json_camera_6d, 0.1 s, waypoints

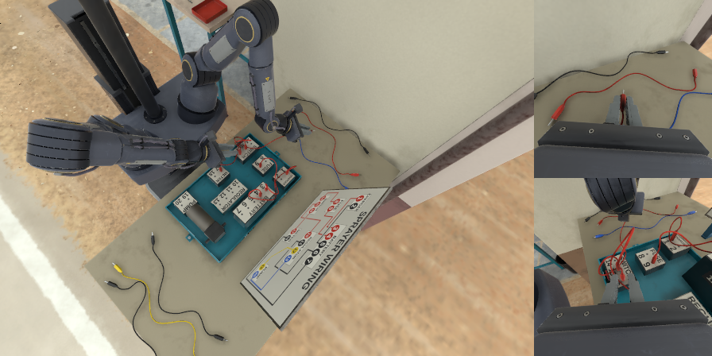R -127 -101 950, 65 -11 75, 49 82 -30, 17. L 163 -191 1054, 73 4 68, 27 90 -34, 10. Base. Camera 946, 5 -38 -93
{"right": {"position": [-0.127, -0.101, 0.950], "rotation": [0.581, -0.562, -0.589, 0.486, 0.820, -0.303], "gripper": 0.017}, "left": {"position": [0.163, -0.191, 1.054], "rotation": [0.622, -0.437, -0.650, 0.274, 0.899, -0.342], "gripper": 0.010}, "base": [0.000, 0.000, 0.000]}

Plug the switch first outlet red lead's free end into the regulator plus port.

{"right": {"position": [-0.138, -0.104, 0.913], "rotation": [0.679, -0.503, -0.535, 0.376, 0.864, -0.334], "gripper": 0.017}, "left": {"position": [0.157, -0.203, 1.003], "rotation": [0.687, -0.459, -0.564, 0.315, 0.887, -0.338], "gripper": 0.000}, "base": [0.001, 0.000, 0.000]}
